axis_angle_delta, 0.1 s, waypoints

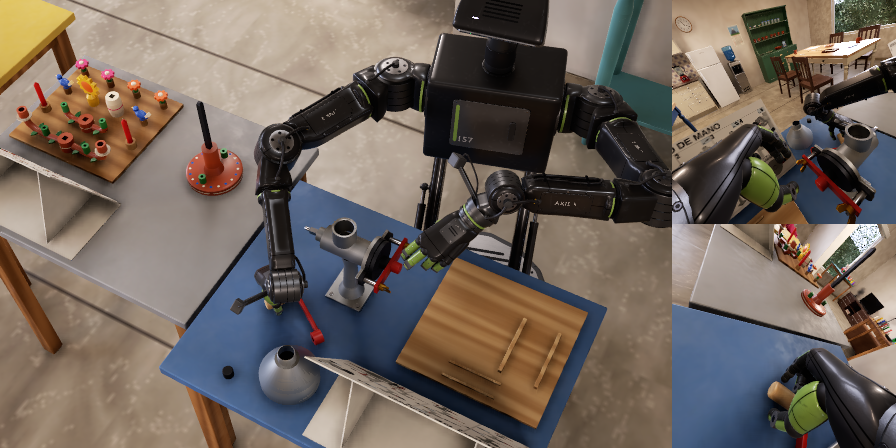R 474 -409 818, -3 5 -100, -78 -62 -1, 26, tips 15 18 124, 15 75 126, 6 43 74, -10 40 66, -21 39 60. L 457 -92 1074, -12 -38 -92, -82 55 -12, 34, tips 15 -22 124, 24 -71 125, 6 -71 125, -10 -40 66, -21 -39 60. Base. Camera 1445 28 2475, -58 -17 -80, -23 97 -3

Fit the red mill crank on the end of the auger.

right position: 0.0 0.0 0.0; gripper: 2.6; thumb: 0.0 -0.1 0.0; index: -0.1 0.0 -0.1; middle: 0.0 0.0 0.0; ring: 0.0 0.0 0.0; little: 0.0 0.0 0.0
left position: 0.0 0.0 0.0; rotation: 0.23 0.40 0.89 0.4; gripper: 3.4; thumb: 0.0 0.0 0.0; middle: 0.0 -0.1 0.1; little: 0.0 0.0 0.0
base: 0.0 0.0 0.0
